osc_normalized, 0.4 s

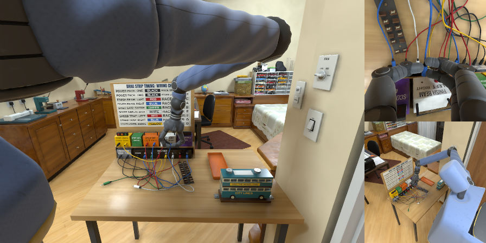R 756 -386 118, 9 20 -98, 6 98 21, 3, tips 0 -15 159, 15 8 160, -15 12 161. Base. Camera -122 -425 556, 95 -4 -31, -5 -100 -2

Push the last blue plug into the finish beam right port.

[0.047, -0.006, -0.023, 0.001, 0.001, -0.007, 1.00, 0.000, 0.016, -0.009, 0.000, -0.013, -0.003, 0.000, -0.013, -0.008, 0.000, 0.000, 0.000]
